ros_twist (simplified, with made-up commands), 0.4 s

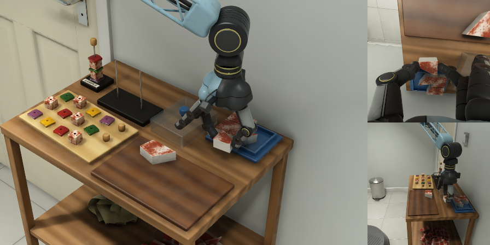R 787 104 81, 1 0 -100, -41 91 0, 39, tips 0 -32 176, 30 110 169, 0 30 178, -30 105 171. Camera 147 -836 967, 39 70 -60, 87 -49 1

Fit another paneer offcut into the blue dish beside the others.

twist: {linear: {x: 0.094, y: -0.004, z: -0.005}, angular: {x: -0.03, y: 0.00, z: 1.54}}
gripper: {position: 0.025}
thumb: {thumb_x: 0.000, thumb_y: 0.000, thumb_z: 0.000}
index: {index_x: 0.000, index_y: 0.000, index_z: 0.000}
middle: {middle_x: 0.000, middle_y: 0.000, middle_z: 0.000}
ring: {ring_x: 0.000, ring_y: 0.000, ring_z: 0.000}
